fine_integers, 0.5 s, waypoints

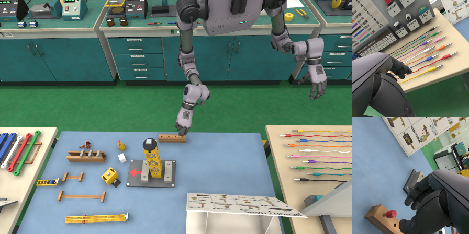R 376 -351 831, -10 -33 -94, 96 -27 -1, 26, tips 15 26 124, 22 67 125, 5 67 126, -11 40 66, -27 38 59. L 396 329 968, 0 0 -100, -100 0 0, 96, tips 15 12 123, 26 -105 124, 5 -106 125, -16 -106 122, -40 -102 103. Base. Camera 1028 -508 1802, -61 12 -79, 24 97 -4
37630,-35067,83060,23204,17528,-4129,2607,1519,2602,12408,2226,6698,12514,500,6720,12564,-1132,4022,6593,-2704,3756,5916,39572,32911,96836,22161,-22250,45,9600,1506,1202,12308,2592,-10546,12442,500,-10624,12529,-1612,-10635,12168,-3973,-10206,10316,0,0,0

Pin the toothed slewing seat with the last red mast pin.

37863,-34543,79233,23212,17530,-4116,1587,1526,3127,12408,2214,6169,12517,500,6120,12464,-1148,4035,6577,-2740,3726,5836,39574,32948,96852,22159,-22249,48,9600,1500,1197,12309,2592,-10542,12444,500,-10618,12530,-1612,-10633,12168,-3972,-10201,10319,6,-12,1
